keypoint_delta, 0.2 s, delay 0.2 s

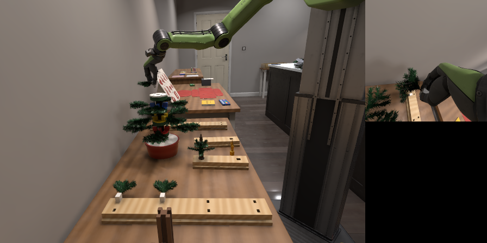R -154 130 1026, 7 98 19, -68 -9 73, 9, tips 16 35 124, 23 58 126, 7 58 125, -10 43 56. Base. Camera 1170, -2 32 95, 100 5 0

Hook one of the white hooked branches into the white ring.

R500500500495499507506500494t504520492i498487495m499492496r500500500 B500500598
